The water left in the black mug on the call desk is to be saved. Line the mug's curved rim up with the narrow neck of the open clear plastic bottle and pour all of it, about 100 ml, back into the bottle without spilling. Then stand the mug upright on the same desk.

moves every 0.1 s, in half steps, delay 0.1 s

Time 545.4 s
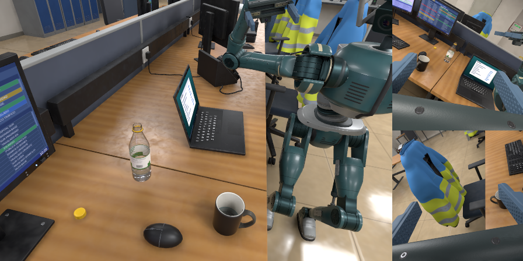C536 R559528424508529405403524499110e551581509 L671537375400507498497476597110e738606365

hold
R499500498
R496504491502500496500
R488508476506502488500e487492485
R482516461512502482500e478486472
R476524446517504476500e472482464
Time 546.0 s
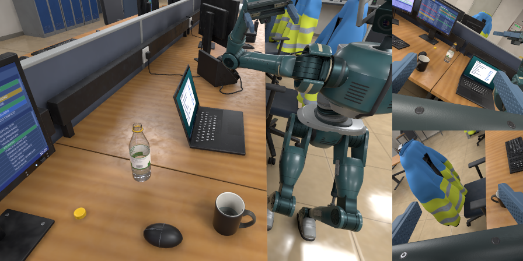C536 R558529422509531405404528500110e550580508 L671537375400507498497476597110e738606365

R473532431523506469500e467478453
R473544416529510468500e462474439
R475558402535514466500e462470432
R479572393541518464500e464466425
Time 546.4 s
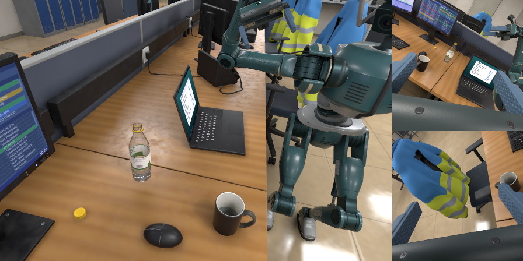C536 R553536407513544411412546511110e543576497 L671537375400507498497476597110e738606365

R481588386545522466500e463466413
R488602386548528471500
R495614389550534477500
R500624395553538485500e487472392
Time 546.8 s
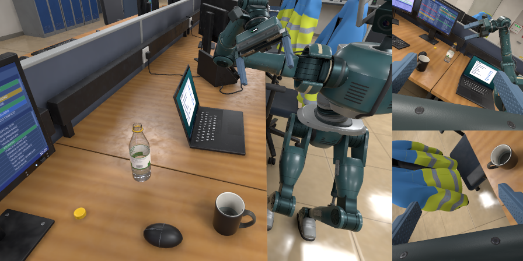C536 R549555383513568428430558541110e536569479 L671537375400507498497476597110e738606365

R505628406551542493500e495468391
R505626421548544505500e503470393
R504626436544542513500e511476394
R500618448537542521500e518482400
